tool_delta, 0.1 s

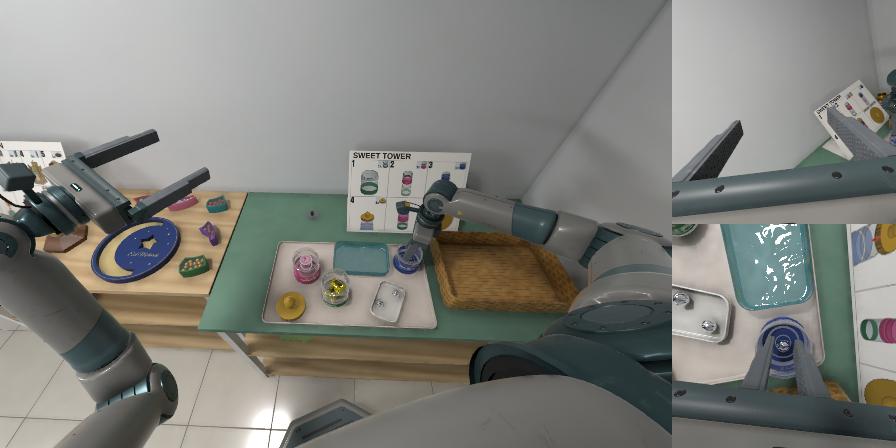R 240 709 493, -10 99 4, 35 -1 94, 29. L -300 284 415, 54 7 84, 81 24 -54, 128. Camera 1580, 0 76 66, 100 0 0

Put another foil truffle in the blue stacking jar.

R505483449500506500500 L500500500500500500500
